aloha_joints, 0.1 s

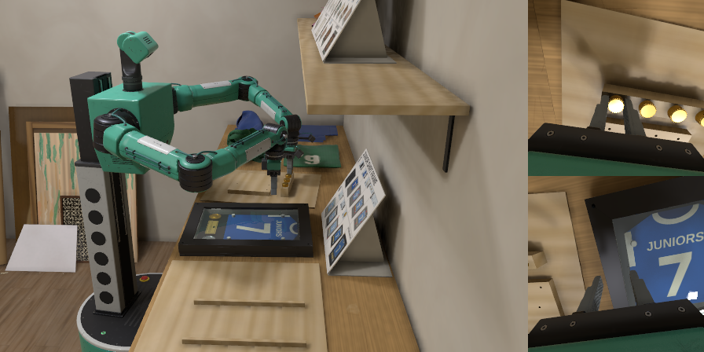R joints 81 27 -79 92 82 -97 55, 618 -97 113, -1 0 -100, 15 -99 0, 44. L joints 94 44 -106 94 92 -76 51, 625 251 57, 0 0 -100, 3 -100 0, 24. Torso joints 598. Base. Camera 926 -1792 831, -19 91 -36, 98 20 -1
[1.637, 0.763, -1.847, 1.643, 1.599, -1.335, 0.899, 0.22, 1.411, 0.478, -1.383, 1.600, 1.436, -1.686, 0.953, 0.40, 0.598, 0.000, 0.000, 0.000]

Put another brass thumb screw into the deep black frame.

[1.647, 0.767, -1.840, 1.648, 1.606, -1.347, 0.899, 0.00, 1.410, 0.466, -1.384, 1.592, 1.434, -1.686, 0.957, 0.40, 0.598, 0.000, 0.000, 0.000]
